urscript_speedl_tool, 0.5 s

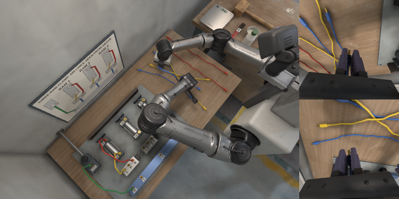R 78 1026 558, 0 100 -1, 95 0 -32, 12. L 193 1049 398, -4 99 12, -92 1 -38, 12. Base. Camera 1170, 0 95 31, 100 0 0

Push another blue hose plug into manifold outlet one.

speedl(in_tool([-0.003, 0.045, -0.017, 0.07, -0.33, 0.63]), a=5) # right
rq_move(255) # right
speedl(in_tool([-0.095, 0.068, 0.004, 0.06, -0.27, 0.29]), a=5) # left
rq_move(255) # left
set_base([0.000, 0.000, 0.000])
